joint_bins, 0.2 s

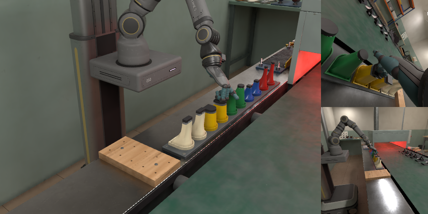R joints -36 33 -46 116 -3 9 24, 505 -93 821, -9 -19 -98, 92 -39 -1, 0, tips 53 81 67, 19 42 61, 4 42 64. Torso joints 481. Base. Camera 966 -959 1277, -56 70 -44, 78 62 0

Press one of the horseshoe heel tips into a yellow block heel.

131 132 131 127 130 125 129 0 128 128 128 128 128 128 128 128 128 128 128 128 128
